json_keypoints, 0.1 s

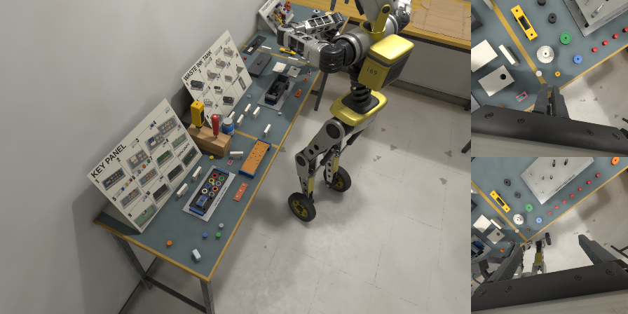R 400 -300 1132, 0 0 -100, 0 -100 0, 110. L 345 -139 962, 32 -12 -94, -36 -93 0, 9. Base. Camera -534 1217 1960, 47 -41 -78, -64 -77 2
{"right": {"points": [399.6, -300.2, 1251.5, 399.6, -235.1, 1131.6, 399.6, -365.1, 1131.5]}, "left": {"points": [306.9, -124.9, 1074.6, 339.9, -153.1, 961.7, 350.3, -125.7, 961.8]}, "base": [0.0, 0.0, 0.000]}

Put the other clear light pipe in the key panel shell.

{"right": {"points": [399.6, -300.2, 1251.2, 399.5, -235.2, 1131.2, 399.5, -365.2, 1131.2]}, "left": {"points": [306.8, -124.9, 1076.8, 340.3, -151.5, 964.0, 349.7, -126.8, 964.0]}}
